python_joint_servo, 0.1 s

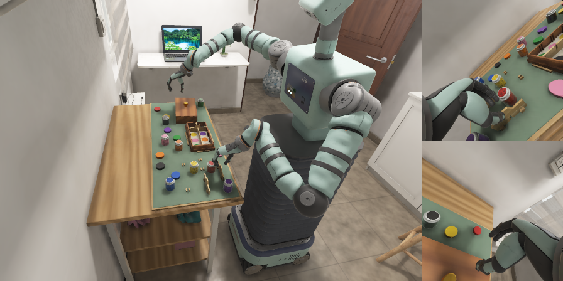R joints 67 90 -77 102 72 -59 88, 525 -448 147, 0 0 -100, 91 -42 0, 50, tips 12 8 105, 20 71 105, 5 71 105. L joints 37 38 -57 130 43 -112 114, 396 81 72, 8 -10 -99, -100 0 -8, 21, tips 13 -23 105, 20 -56 106, 5 -56 105. Torso joints 251. Base. Camera 617 729 695, -20 -77 -60, -98 21 6
right.servo_j([1.174, 1.568, -1.349, 1.786, 1.251, -1.028, 1.534])
right.gripper.move(0.050)
right.move_thumb(0.012, 0.008, 0.105)
right.move_index(0.020, 0.071, 0.105)
right.move_middle(0.005, 0.071, 0.105)
left.servo_j([0.645, 0.669, -0.997, 2.275, 0.756, -1.947, 1.990])
left.gripper.move(0.021)
left.move_thumb(0.013, -0.023, 0.105)
left.move_index(0.020, -0.056, 0.106)
left.move_middle(0.005, -0.056, 0.105)
torso.move(0.251)
base.move(0.000, 0.000, 0.000)

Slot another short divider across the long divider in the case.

right.move_middle(0.005, 0.070, 0.105)
left.servo_j([0.629, 0.682, -1.015, 2.263, 0.713, -1.900, 1.977])
left.gripper.move(0.011)
left.move_thumb(0.013, -0.028, 0.105)
left.move_index(0.020, -0.050, 0.106)
left.move_middle(0.005, -0.051, 0.105)
